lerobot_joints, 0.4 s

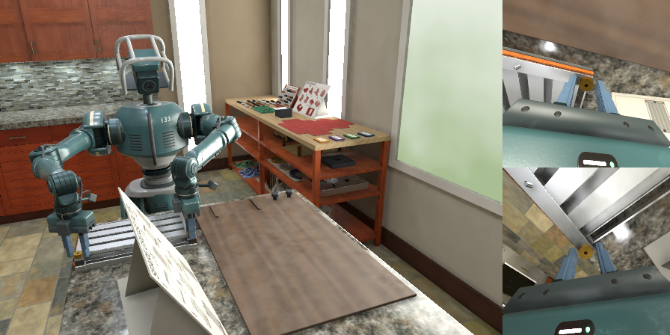R joints 87 24 -83 49 -96 93 -135, 621 -227 970, 0 0 -100, 34 94 0, 36. L joints 98 10 -110 52 -72 81 134, 598 91 969, 0 0 -100, 100 9 0, 36. Torso joints 403. Base. Camera 1631 36 1524, -92 22 -33, 25 97 -3
{"right_j1.pos": 87.1, "right_j2.pos": 23.9, "right_j3.pos": -82.9, "right_j4.pos": 49.3, "right_j5.pos": -95.9, "right_j6.pos": 92.7, "right_j7.pos": -135.0, "right_grip.pos": 32, "left_j1.pos": 98.4, "left_j2.pos": 10.0, "left_j3.pos": -109.5, "left_j4.pos": 51.9, "left_j5.pos": -72.0, "left_j6.pos": 81.4, "left_j7.pos": 134.2, "left_grip.pos": 33, "t1.pos": 403.1, "forward.pos": 0.0, "left.pos": 0.0, "turn_left.pos": 0.0}

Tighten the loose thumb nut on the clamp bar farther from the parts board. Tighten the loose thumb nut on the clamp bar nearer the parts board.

{"right_j1.pos": 87.1, "right_j2.pos": 23.9, "right_j3.pos": -82.9, "right_j4.pos": 49.4, "right_j5.pos": -95.9, "right_j6.pos": 92.7, "right_j7.pos": -134.9, "right_grip.pos": 0, "left_j1.pos": 98.5, "left_j2.pos": 10.0, "left_j3.pos": -109.5, "left_j4.pos": 51.9, "left_j5.pos": -72.0, "left_j6.pos": 81.4, "left_j7.pos": 134.2, "left_grip.pos": 0, "t1.pos": 403.1, "forward.pos": 0.1, "left.pos": 0.0, "turn_left.pos": 0.0}
